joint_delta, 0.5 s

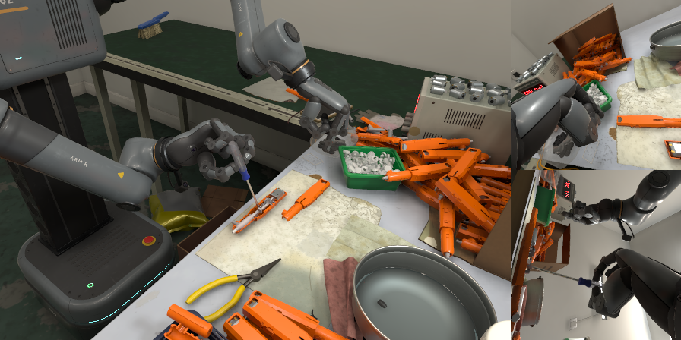R joints 80 37 -117 86 -46 -81 89, 672 -13 875, 97 -24 2, 18 78 59, 1, tips 17 33 107, 25 56 108, 6 45 63, -14 43 57. L joints 96 58 -113 93 55 -46 107, 726 199 830, 13 -15 -98, -90 -43 -6, 0, tips 24 -44 81, 24 -48 124, 6 -44 75, -13 -40 67. Torso joints 519. Camera 956 -388 1192, -46 67 -57, 82 58 2

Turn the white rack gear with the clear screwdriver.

R499497501498501500498499t501506498i499493496m500500500r500500500 Lt500500499i500501500m500500500r500500499
